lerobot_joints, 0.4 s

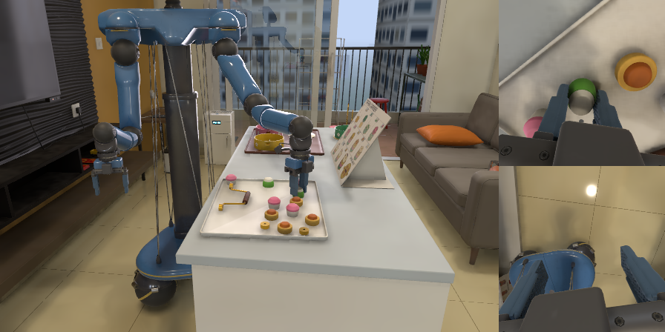R joints 9 4 111 0 -112 -9, 452 -271 807, 5 0 -100, 0 -100 0, 94. L joints 16 51 42 0 -93 13, 680 390 849, 0 0 -100, 49 -87 0, 34. Torso joints 627. Base. Camera 1813 24 1361, -93 16 -34, 17 99 -1
{"right_j1.pos": 8.7, "right_j2.pos": 3.8, "right_j3.pos": 111.0, "right_j4.pos": 0.4, "right_j5.pos": -111.9, "right_j6.pos": -8.7, "right_grip.pos": 100, "left_j1.pos": 16.3, "left_j2.pos": 51.1, "left_j3.pos": 42.1, "left_j4.pos": 0.2, "left_j5.pos": -93.3, "left_j6.pos": 13.0, "left_grip.pos": 36, "t1.pos": 626.8, "forward.pos": 0.0, "left.pos": 0.0, "turn_left.pos": 0.0}

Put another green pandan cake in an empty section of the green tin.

{"right_j1.pos": 8.7, "right_j2.pos": 3.7, "right_j3.pos": 111.0, "right_j4.pos": 0.4, "right_j5.pos": -111.9, "right_j6.pos": -8.7, "right_grip.pos": 100, "left_j1.pos": 16.3, "left_j2.pos": 51.4, "left_j3.pos": 48.8, "left_j4.pos": 0.2, "left_j5.pos": -100.2, "left_j6.pos": 13.0, "left_grip.pos": 33, "t1.pos": 626.8, "forward.pos": -0.2, "left.pos": 0.1, "turn_left.pos": 0.0}
